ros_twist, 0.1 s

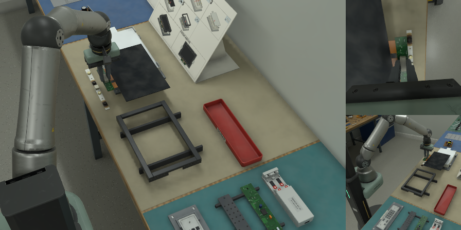R 492 -334 91, 0 1 -100, 1 100 1, 12. Base. Camera -701 -29 1220, 61 -29 -74, -43 -90 0

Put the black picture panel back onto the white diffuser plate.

twist: {linear: {x: 0.236, y: -0.036, z: 0.007}, angular: {x: 0.00, y: 0.00, z: 0.00}}
gripper: {position: 0.000}
cmd_vel: {linear: {x: 0.000, y: 0.000}, angular: {z: 0.00}}
